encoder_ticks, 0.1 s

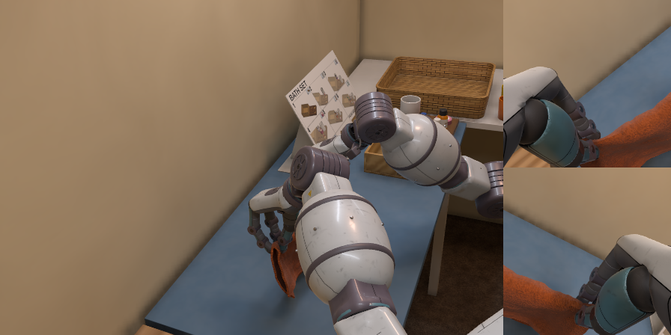R joints 48 16 -27 118 3 -105 39, 681 -100 966, 2 0 -100, 98 -19 2, 0, tips 22 45 154, 31 65 156, 6 64 155. L joints 70 40 -55 113 36 -80 47, 719 102 967, 2 0 -100, -98 19 -2, 0, tips 21 -43 154, 32 -61 154, 5 -62 154. Torso joints 501. Camera 343 943 1693, 38 -77 -50, -91 -40 -8
2590,2224,1742,3392,2087,852,2491,0,22,45,154,31,65,156,6,64,155,2848,2505,1418,3329,2456,1136,2584,0,21,-43,154,32,-61,154,5,-62,154,501

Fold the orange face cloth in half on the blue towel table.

2591,2224,1742,3392,2088,847,2490,0,24,74,143,29,46,147,7,56,151,2850,2504,1417,3330,2460,1132,2584,0,24,-72,144,29,-45,147,6,-57,151,501
